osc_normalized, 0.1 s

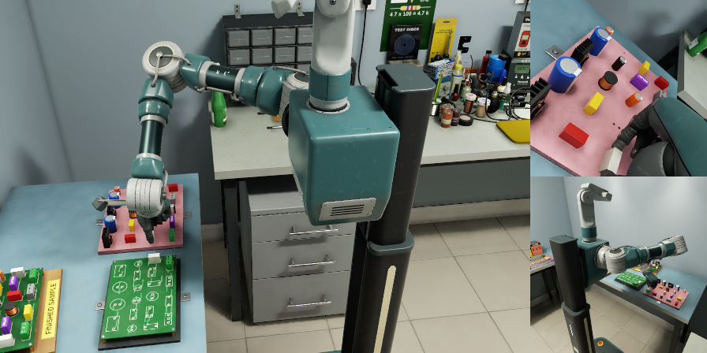R 436 -186 21, 0 0 -100, 0 -100 0, 12, tips 15 27 124, 15 64 125, 6 44 73, -10 40 65, -21 39 59. Base. Camera 295 856 885, -12 -82 -56, -99 14 0

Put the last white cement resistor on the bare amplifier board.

[0.004, 0.000, 0.039, 0.000, 0.000, 0.000, 1.00, 0.000, 0.013, -0.004, 0.000, -0.015, -0.006, 0.000, 0.001, -0.009, 0.000, 0.000, -0.008, 0.002, 0.000, -0.012, 0.000, 0.000, 0.000]
